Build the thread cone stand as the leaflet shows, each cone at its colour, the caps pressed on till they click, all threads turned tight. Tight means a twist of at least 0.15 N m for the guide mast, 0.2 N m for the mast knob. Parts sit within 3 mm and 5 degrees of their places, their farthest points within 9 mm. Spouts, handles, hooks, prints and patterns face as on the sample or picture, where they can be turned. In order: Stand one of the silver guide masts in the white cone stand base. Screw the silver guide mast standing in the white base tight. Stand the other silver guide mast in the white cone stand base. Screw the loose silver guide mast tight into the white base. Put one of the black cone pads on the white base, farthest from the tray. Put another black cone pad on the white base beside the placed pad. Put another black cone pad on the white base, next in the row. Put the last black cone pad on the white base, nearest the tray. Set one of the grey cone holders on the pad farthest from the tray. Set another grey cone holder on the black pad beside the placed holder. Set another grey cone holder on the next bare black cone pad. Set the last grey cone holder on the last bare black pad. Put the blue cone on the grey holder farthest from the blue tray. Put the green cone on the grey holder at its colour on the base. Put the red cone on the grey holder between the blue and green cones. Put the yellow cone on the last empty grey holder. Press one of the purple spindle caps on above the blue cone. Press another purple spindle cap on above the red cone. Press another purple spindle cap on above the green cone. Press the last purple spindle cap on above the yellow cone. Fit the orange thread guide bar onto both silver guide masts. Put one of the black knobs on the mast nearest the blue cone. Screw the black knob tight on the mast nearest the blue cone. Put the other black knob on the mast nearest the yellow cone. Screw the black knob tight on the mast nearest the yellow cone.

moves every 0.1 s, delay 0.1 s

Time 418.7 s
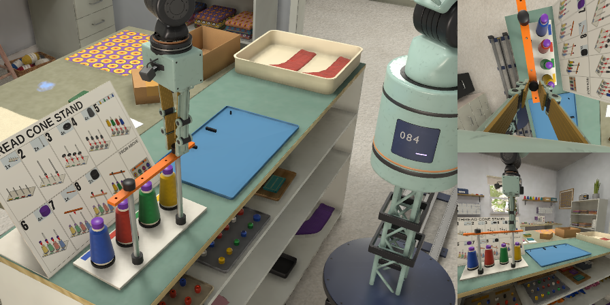C533 R470672523500600500436500577027e549509562

hold
hold
R500500500500500500510
hold
hold
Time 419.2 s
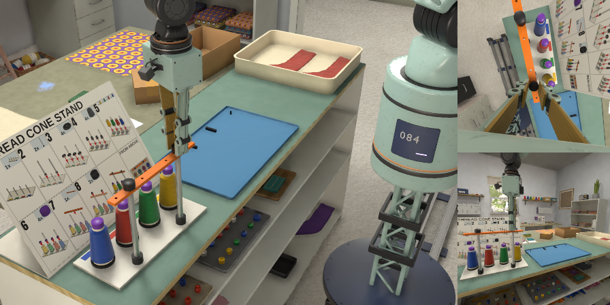C533 R470672523500600500438500578027e549509562

hold
hold
hold
R500500500500496500500
R500500500500481500500
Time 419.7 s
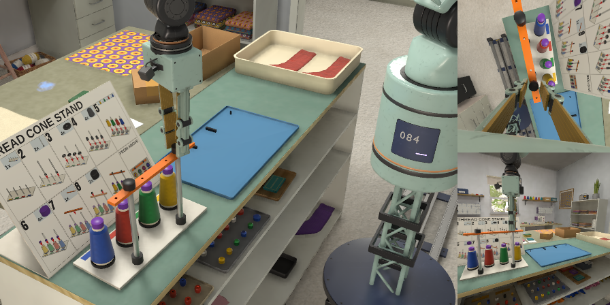C533 R470672523500600500438500578037e549509562

R500500500500466500500
R500500500500458500500
R500500500500457500500
R500500500500458500500
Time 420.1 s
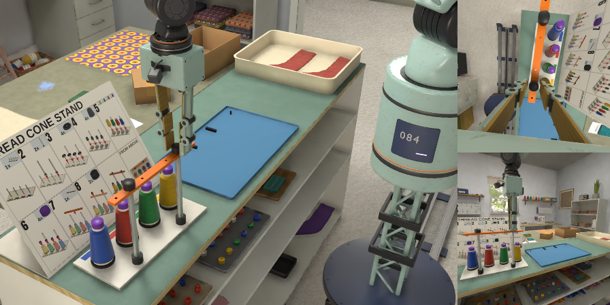C533 R470672523500600500412500547037e549509562

R500500500500458500500
R500500500500458500500
R500500500500458500500
R500500500500458500500
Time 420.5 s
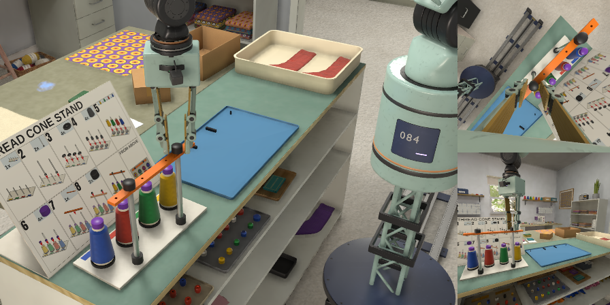C533 R470672523500600500401500487037e549509562

R500500500500457500500
R500500500500457500500
R500500500500458500500
R500500500500458500500
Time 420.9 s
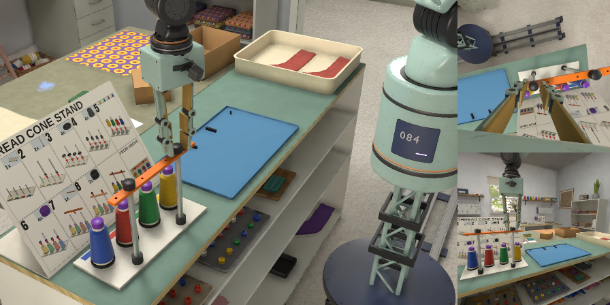C533 R470672523500600500427500431037e550509562

R500500500500458500500
R500500500500458500500
R500500500500458500500
R500500500500457500500
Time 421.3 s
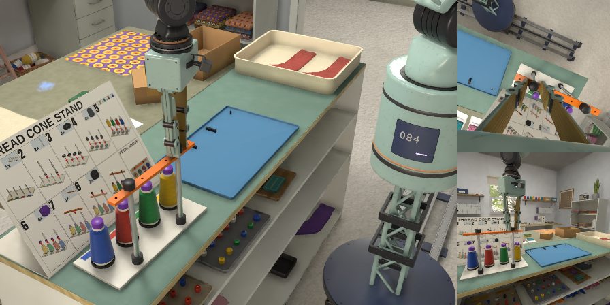C533 R470672523500600500480500402037e550509562

R500500500500457500500
R500500500500458500500
R500500500500458500500
R500500500500458500500
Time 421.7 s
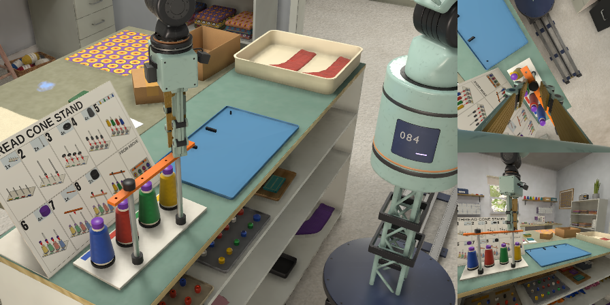C533 R470672522500600500534500406037e550509562

R500500500500458500500
R500500500501458500500
R500500500501458500500
R500500500500457500500
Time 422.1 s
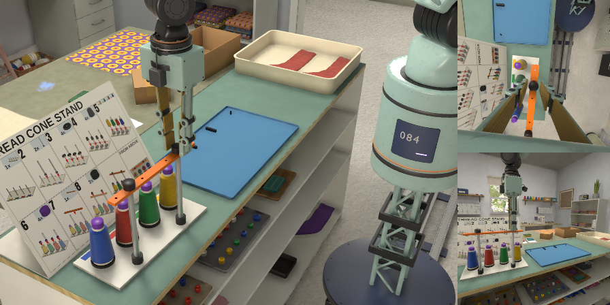C533 R470672523500600500586500450037e549509562

R500500500500457500500
R500500500500458500500
R500500500500458500500
R500500501500458500500
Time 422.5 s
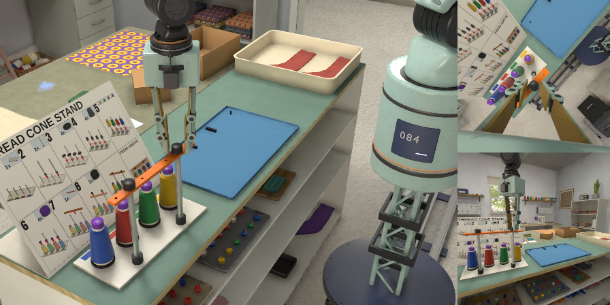C533 R470672523500600500600500502037e549509561

R500500500500458500500
R500500499500458500500
R500500500500457500500
R500500501500457500500
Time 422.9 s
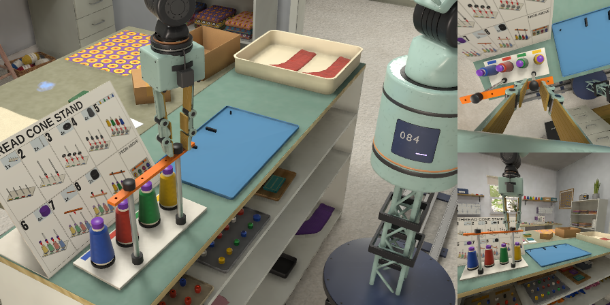C533 R470672522500600500576500566037e550509561

R500500500500458500500
R500500500500458500500
R500500500500459500500
R500500500500464500500
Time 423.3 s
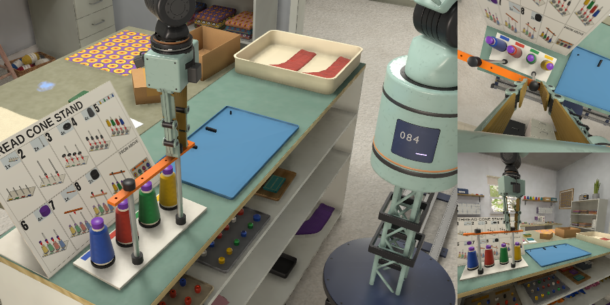C533 R470672522500600500523500597037e550509562

R500500500500472500500
R500500500500481500500
R500500500500488500500
R500500500
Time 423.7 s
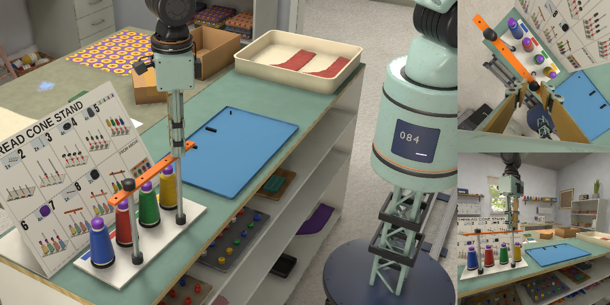C533 R470672523500600500480500598037e550509562

hold
R500500500500500500500
hold
R500500500
R500500500500500500482
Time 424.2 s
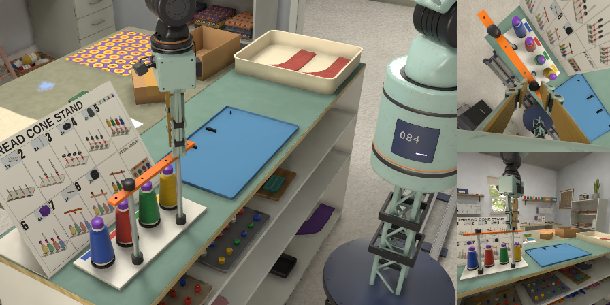C533 R470672523500600500475500597037e550509562

hold
R500500500
hold
hold
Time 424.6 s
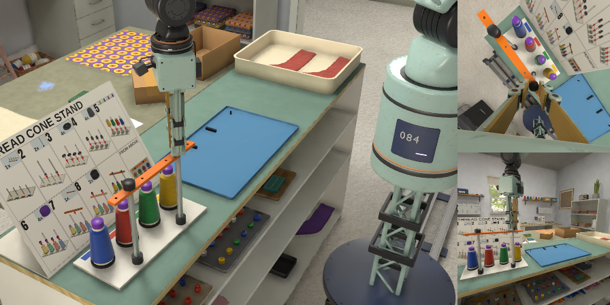C533 R470672523500600500475500597028e550509562

hold
hold
hold
R500500500500504500500
R500500500500519500500
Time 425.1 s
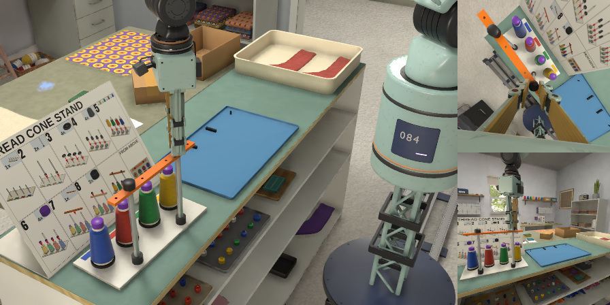C533 R470672523500600500475500597027e550509562

R500500500500534500500
R500500500500542500500
R500500500500543500500
R500500500500542500500
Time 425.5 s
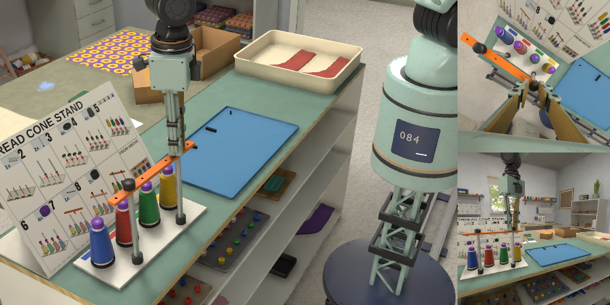C533 R470672523500600500516500599027e550509562

R500500500500542500500
R500500500500542500500
R500500500500542500500
R500500500500542500500
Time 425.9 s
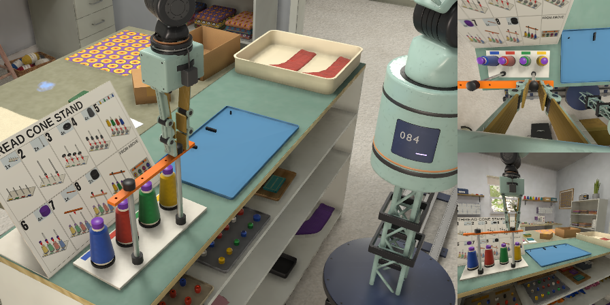C533 R470672523500600500571500571027e549509562

R500500500500543500500
R500500500500543500500
R500500500500542500500
R500500500500542500500
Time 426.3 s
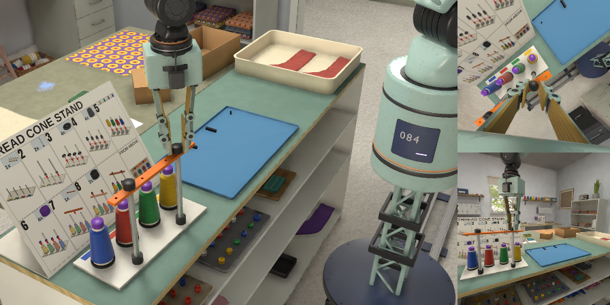C533 R470672523500600500599500516027e549509561

R500500500500543500500
R500500500500543500500
R500500500500542500500
R500500500500542501500
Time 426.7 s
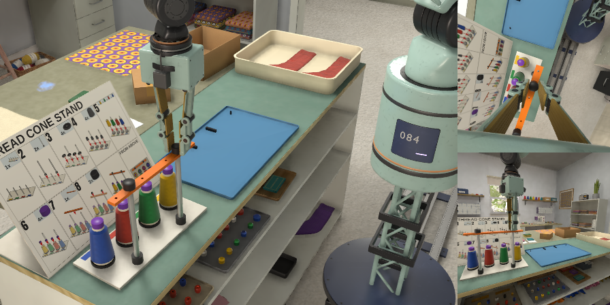C533 R470672523500600500590500456027e549509562

R500500500500542501500
R500500500500542500500
R500500500500543500500
R500500500500543501500
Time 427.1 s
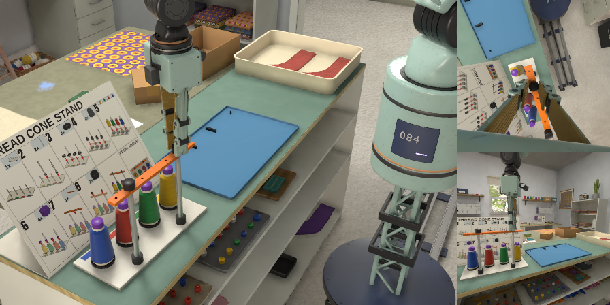C533 R470672523500600500548500412027e549509562

R500500500500542501500
R500500500500542500500
R500500500500542500500
R500500500500542500500
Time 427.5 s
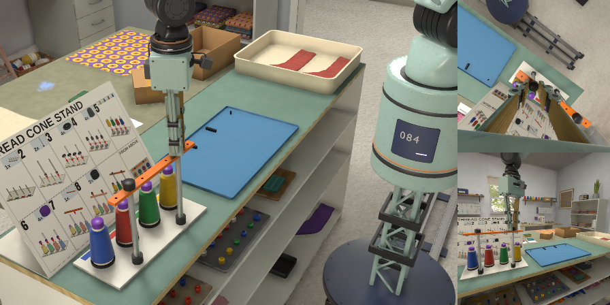C533 R470672523500600500487500401027e549509562

R500500500500542500500
R500500500500543500500
R500500500500543500500
R500500500500542500500
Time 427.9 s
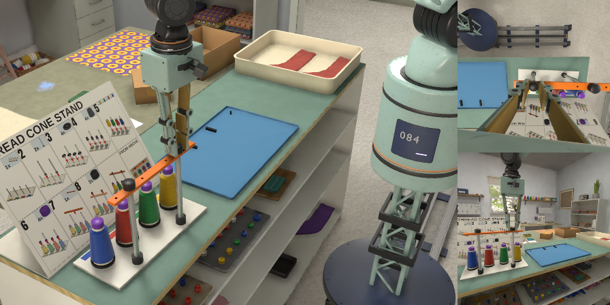C533 R470672523500600500432500427027e549509562

R500500500500542500500
R500500500500542500500
R500500500500543500500
R500500500500543500500
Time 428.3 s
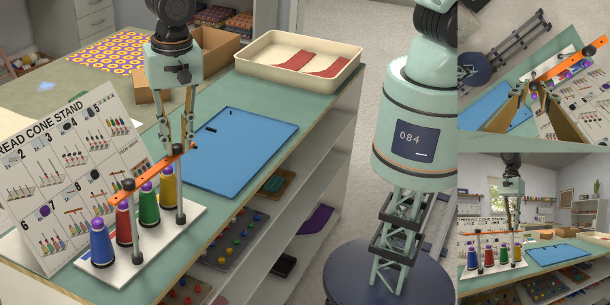C533 R470672523500600500402500480027e549509562

R500500500500542500500
R500500500500542500500
R500500500500541500500
R500500500500536500500
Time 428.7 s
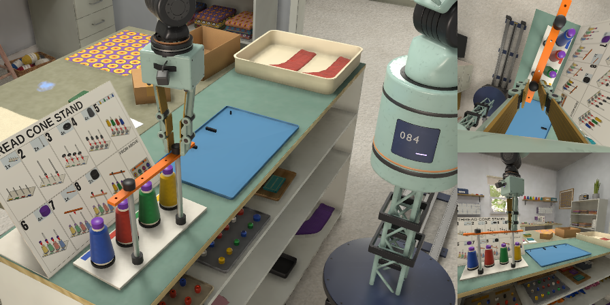C533 R470672523500600500409500541027e549509562

R500500500500529500500
R500500500500520500500
R500500500500512500500
hold
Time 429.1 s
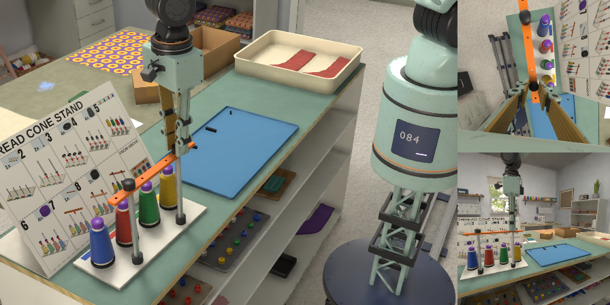C533 R470672523500600500434500575027e549509562

hold
R500500500500500500510
hold
hold
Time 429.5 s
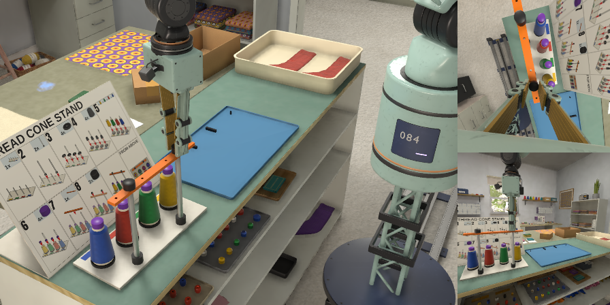C533 R470672523500600500438500578027e549509562

hold
hold
R500499500500489500500
R500499500500472500500
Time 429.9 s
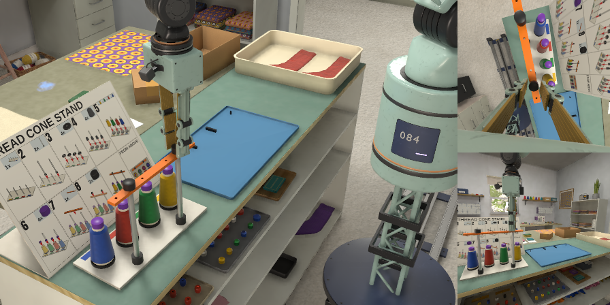C533 R470672523500600500437500577037e549509562

R500500500500461500500
R500501500500457500500
R500500500500457500500
R500500500500457500500
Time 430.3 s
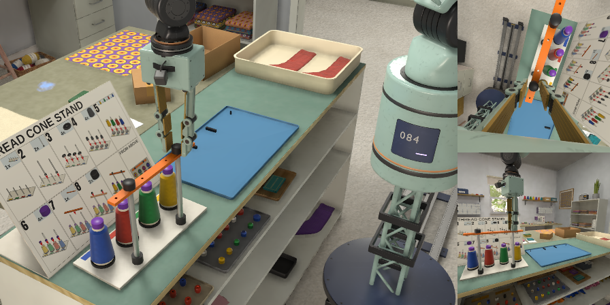C533 R470672523500600500408500539037e550509562

R500500500500458500500
R500500500500458500500
R500500500500457500500
R500500500501457500500
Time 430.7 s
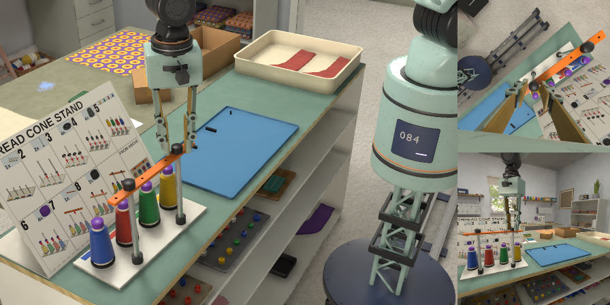C533 R470672523500600500404500471037e550509562

R500500500501458500500
R500500500500458500500
R500500500500457500500
R500500500500457500500
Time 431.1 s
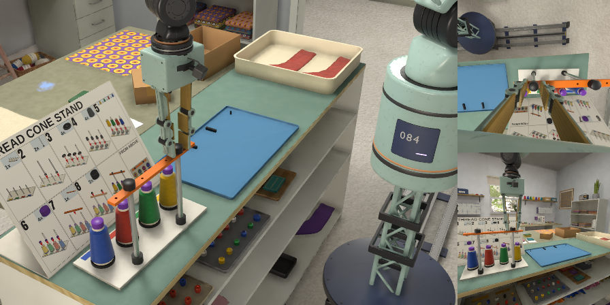C533 R470672523500600500439500420037e550509562

R500500500500457500500
R500500501500458500500
R500500500500458500500
R500500499500457500500
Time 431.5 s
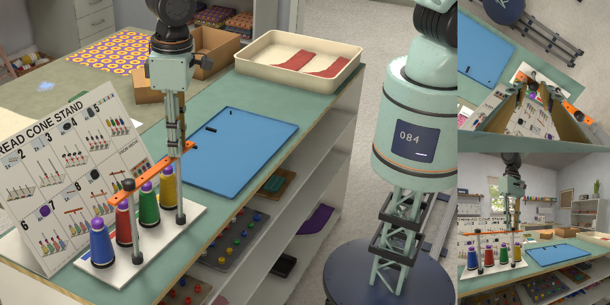C533 R470672523500600500490500401037e550509562

R500500500501457500500
R500500500501457500500
R500500500500458500500
R500500500500458500500
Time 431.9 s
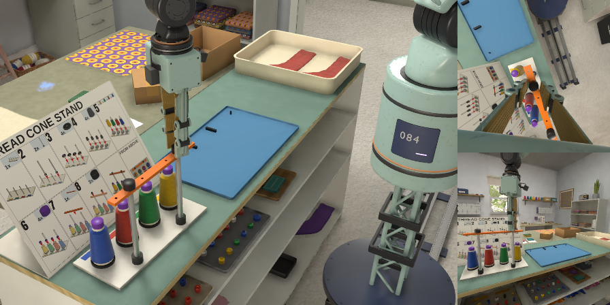C533 R470672522500600500557500418037e550509561

R500500501500457500500
R500500500500457500500
R500500500500458500500
R500500500500458500500
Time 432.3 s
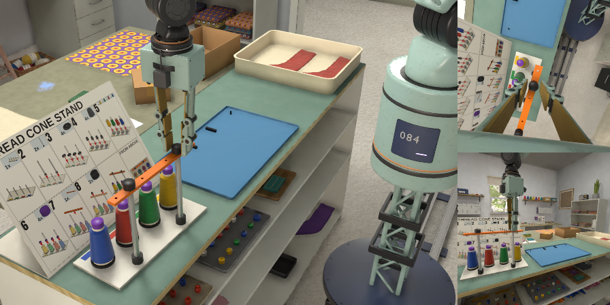C533 R470672523500600500594500467037e550509562

R500500500500457500500
R500500500500457500500
R500500500500458500500
R500500500500458500500
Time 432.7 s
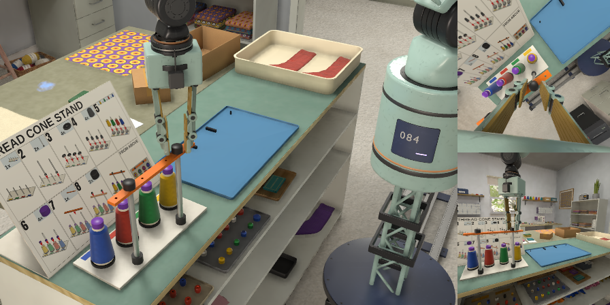C533 R470672523500600500596500528037e549509562

R500500500500457500500
R500500500500457500500
R500500500500457500500
R500500500500458500500
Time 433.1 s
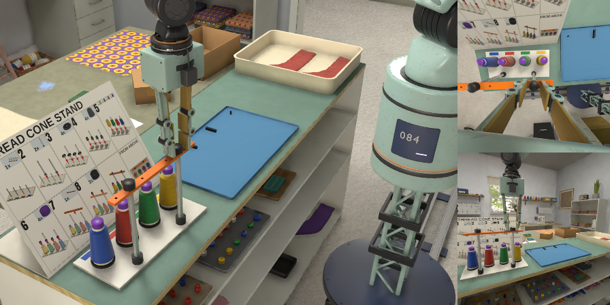C533 R470672523500600500561500579037e549509562

R500500500500462500500
R500500500500467500500
R500500500500476500500
R500500500500484500500
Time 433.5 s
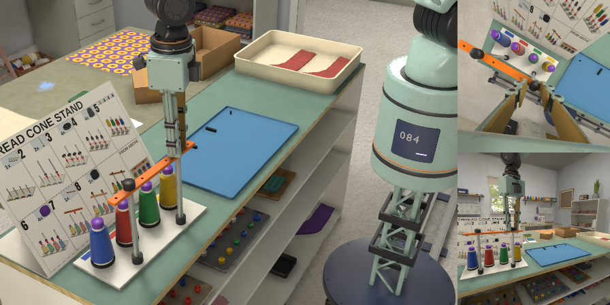C533 R470672523500600500513500599037e549509562

R500500500500492500500
hold
hold
R500500500500500500482
hold
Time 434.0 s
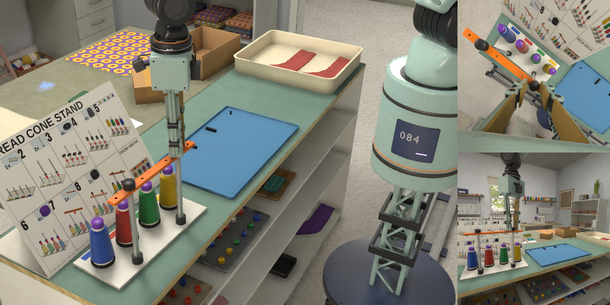C533 R470672523500600500503500600037e549509562

hold
hold
hold
hold
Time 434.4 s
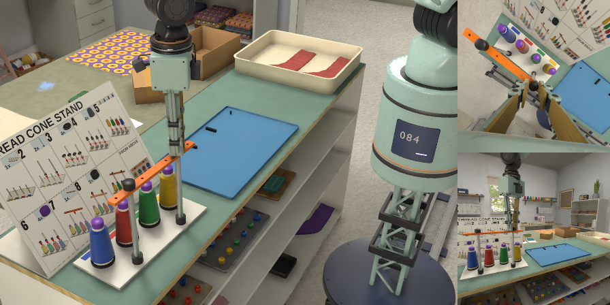C533 R470672523500600500502500600027e549509562

hold
R500500500500500500490
R500500500500504500500
R500500500500518500500
R500500500500533500500
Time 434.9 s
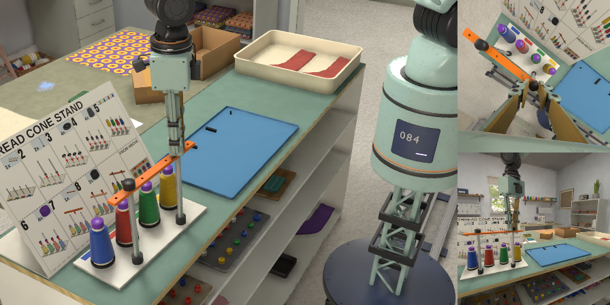C533 R470672523500600500504500600026e549509562

R500500500500540500500
R500500500500541500500
R500500500500541500500
R500500500500541500500
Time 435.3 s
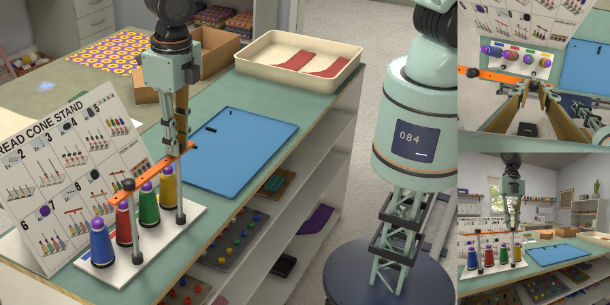C533 R470672523500600500554500584026e549509562

R500500500500541500500
R500500500500541500500
R500500500500541500500
R500500500500541500500
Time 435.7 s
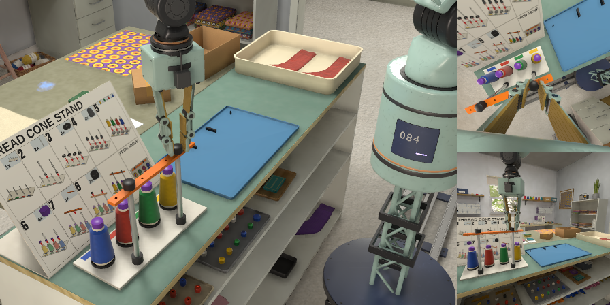C533 R470672523500600500592500539026e549509562

R500500500500541500500
R500500500500541500500
R500500500500541500500
R500500500500541500500
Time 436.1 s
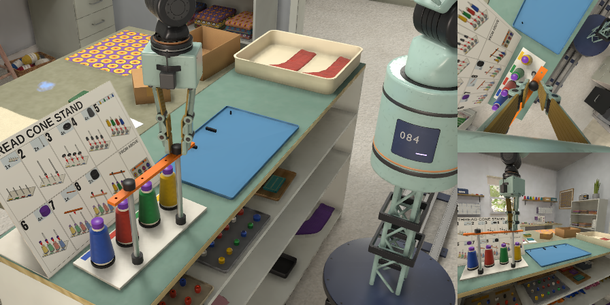C533 R470672523500600500598500479026e549509562

R500500500500541500500
R500500500500541500500
R500500500500541500500
R500500500500541500500
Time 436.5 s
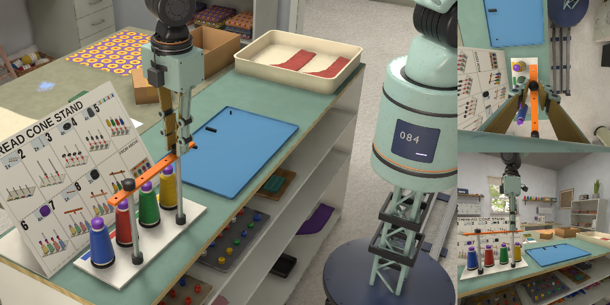C533 R470672523500600500569500428026e549509562

R500500500500541500500
R500500500500541500500
R500500500500541500500
R500500500500541500500
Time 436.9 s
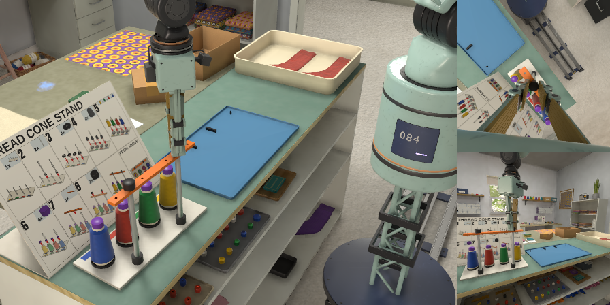C533 R470672523500600500523500403026e549509561

R500500500500541500500
R500500500500541500500
R500500500500541500500
R500500500500541500500
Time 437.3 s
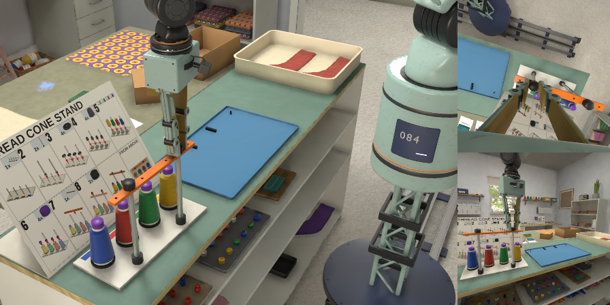C533 R470672523500600500457500410026e549509561

R500500500500541500500
R500500500500541500500
R500500500500541500500
R500500500500541500500
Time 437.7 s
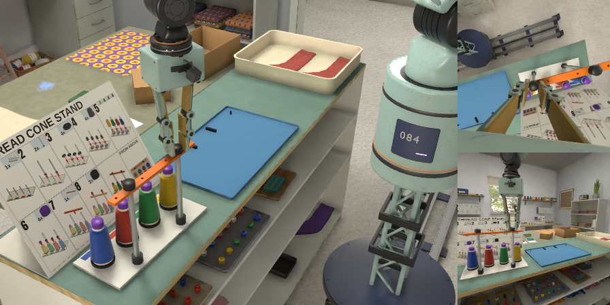C533 R470672523500600500414500449026e549509561

R500500500500541500500
R500500500500540500500
R500500500500535500500
R500500500500529501500
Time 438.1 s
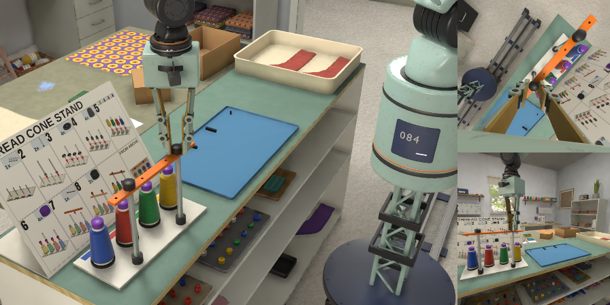C533 R470672523500600500400500500026e549509562

R500500500500523501500
R500500500500518500500
R500500500500513500500
R500500500500510501500
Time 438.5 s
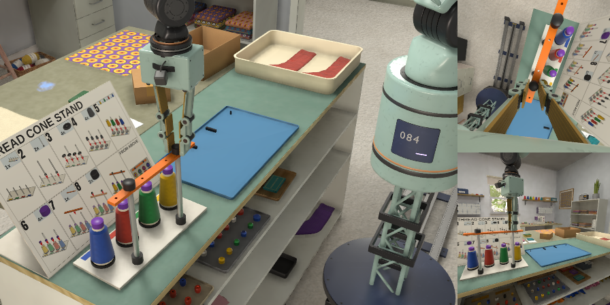C533 R470672523500600500408500540026e549509562

hold
hold
R500500500500502501511
hold
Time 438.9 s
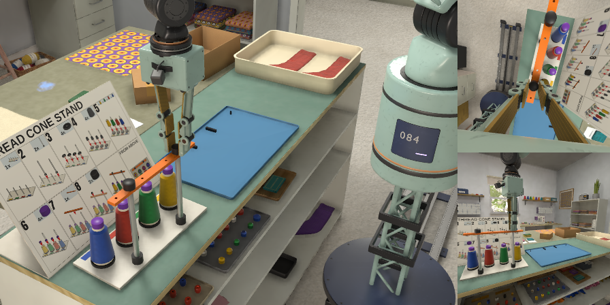C533 R470672523500600500411500546026e549509562

hold
hold
hold
hold
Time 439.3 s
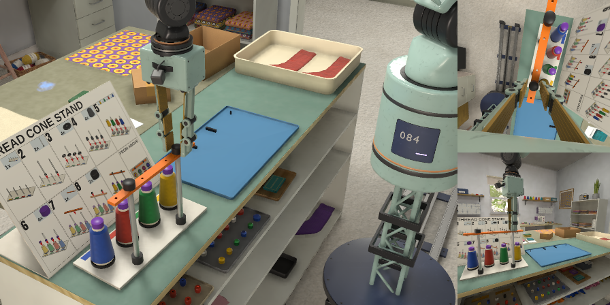C533 R470672523500600500412500547037e549509562

R500493500500500500532
R500485500
R500475500
R500471500
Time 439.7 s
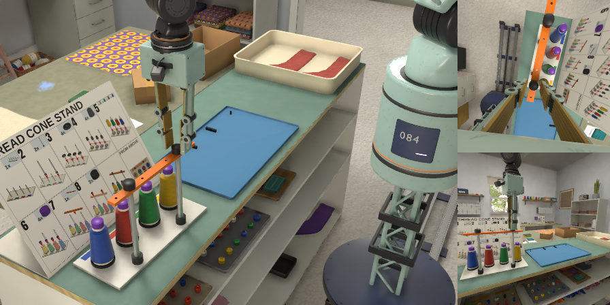C533 R470671523500600500412500547038e551507562

R500469500
R501472500
R500478500
R499484500
